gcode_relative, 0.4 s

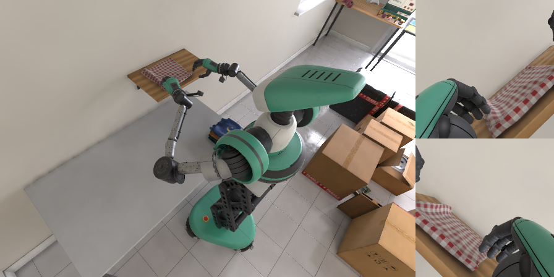R 592 -166 423, 58 24 -78, 72 30 62, 38, tips 15 21 124, 21 73 125, 4 73 125, -13 74 122, -28 76 110. L 586 41 423, 60 -18 -78, -75 23 -62, 38, tips 15 -20 124, 21 -74 125, 4 -74 125, -13 -74 121, -28 -76 109. Base. Camera -132 616 1225, 35 -48 -80, -71 -70 11

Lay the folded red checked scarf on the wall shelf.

T1 G91 G1 X-24.9 Y-25.3 Z18.1 A-0.5 B-0.1 C-0.1 S46.3
T1 M100 (thumb) -0.2 -4.3 0.0
T1 M100 (index) 0.0 3.7 0.0
T1 M100 (middle) 0.0 2.8 0.0
T1 M100 (ring) 0.0 4.5 0.1
T1 M100 (little) -0.1 2.9 0.0
T2 G91 G1 X-27.7 Y25.9 Z18.5 A0.5 B0.4 C-0.4 S47.1
T2 M100 (thumb) -0.1 3.6 0.0
T2 M100 (index) 0.0 -2.7 0.0
T2 M100 (middle) 0.0 -2.6 0.0
T2 M100 (ring) 0.0 -2.7 0.0
T2 M100 (little) 0.0 -2.7 0.0
